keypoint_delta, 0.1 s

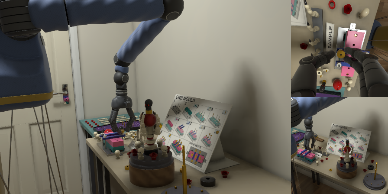R -139 400 1563, -3 100 -1, -90 -3 -43, 26, tips 0 -25 177, 15 23 178, -15 23 178. Base. Camera 505, -1 15 99, 100 5 0

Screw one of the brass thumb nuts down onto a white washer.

R498500502492499518512499479t500500500i500500500m500499500 B500500500
